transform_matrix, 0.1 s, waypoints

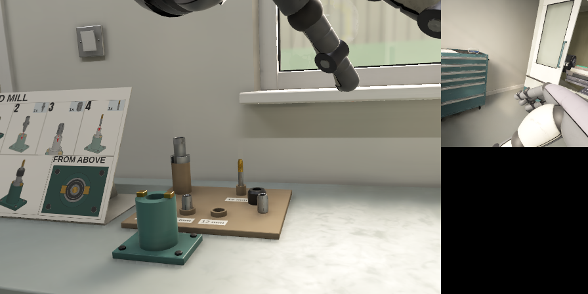R 381 -289 1065, 22 -70 -68, -82 -51 25, 81, tips 13 -10 103, 18 89 104, 3 90 105, -11 90 102. Base. Camera 193 -268 1051, 93 34 -17, 34 -94 -4
matrix: 0.524 -0.822 0.223 0.381 -0.505 -0.511 -0.695 -0.289 0.686 0.252 -0.683 1.065; gripper: 0.081; thumb: 0.013 -0.010 0.103; index: 0.018 0.089 0.104; middle: 0.003 0.090 0.105; ring: -0.011 0.090 0.102
base: 0.000 0.000 0.000

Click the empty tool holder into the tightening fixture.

matrix: 0.621 -0.694 0.365 0.426 -0.518 -0.712 -0.474 -0.300 0.589 0.106 -0.801 1.036
